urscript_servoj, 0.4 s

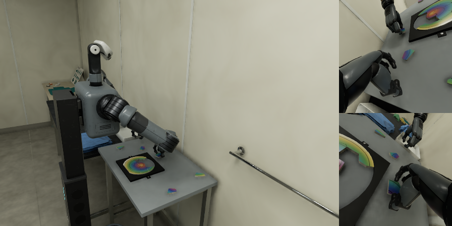R joints 46 38 -77 97 72 -40 -28, 466 29 24, 0 0 -100, 3 100 0, 21, tips 16 20 108, 26 71 109, 6 44 67, -13 42 59. L joints 65 88 -113 118 104 -5 -38, 424 299 48, 1 0 -100, -57 82 0, 19, tips 17 -22 107, 26 -71 109, 6 -44 75, -13 -40 66. Torso joints 805. Base. Camera -241 -1179 854, 51 79 -34, 85 -53 4
servoj([0.8074, 0.6599, -1.3381, 1.6893, 1.2552, -0.6916, -0.4824]) # right
rq_move(199) # right
set_thumb([0.016, 0.020, 0.108]) # right
set_index([0.026, 0.071, 0.109]) # right
set_middle([0.006, 0.044, 0.067]) # right
set_ring([-0.013, 0.042, 0.059]) # right
servoj([1.1370, 1.5364, -1.9659, 2.0512, 1.8192, -0.0820, -0.6671]) # left
rq_move(203) # left
set_thumb([0.017, -0.022, 0.107]) # left
set_index([0.026, -0.071, 0.109]) # left
set_middle([0.006, -0.044, 0.075]) # left
set_ring([-0.013, -0.040, 0.066]) # left
set_torso([0.805])
set_base([0.000, 0.000, 0.0000])

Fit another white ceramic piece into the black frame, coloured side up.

servoj([0.6474, 0.7623, -1.3772, 2.0185, 0.8630, -0.7307, -0.1563]) # right
rq_move(239) # right
set_thumb([0.020, 0.038, 0.102]) # right
set_index([0.025, 0.054, 0.101]) # right
set_middle([0.006, 0.044, 0.065]) # right
set_ring([-0.013, 0.043, 0.058]) # right
set_middle([0.006, -0.043, 0.075]) # left
